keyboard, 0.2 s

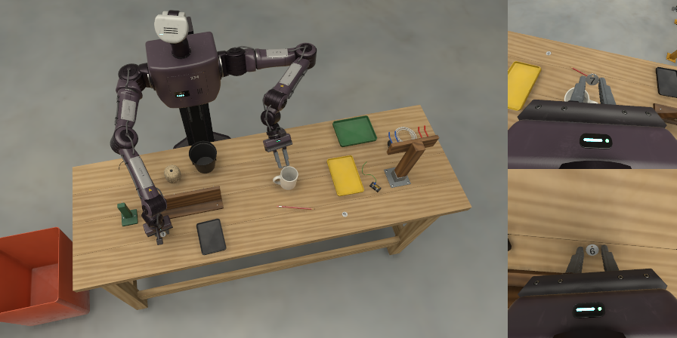R -404 1716 591, 0 100 1, -92 0 -39, 33. L 126 1506 826, 27 64 -72, -94 0 -35, 24. Base. Camera 1729, 0 88 47, 100 0 0

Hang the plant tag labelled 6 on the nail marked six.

R> f2 L> x4
